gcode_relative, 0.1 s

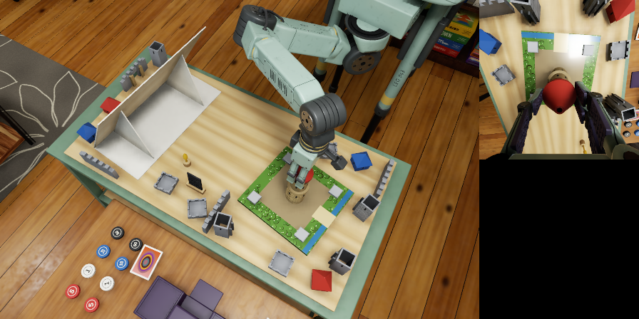R 668 88 178, 0 0 -100, 100 0 0, 54. Base. Camera 1086 207 985, -38 -29 -88, -61 79 0

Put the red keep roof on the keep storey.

G91 G1 X0.3 Y0.8 Z-1.2 A0.0 B0.0 C0.0 S44.1
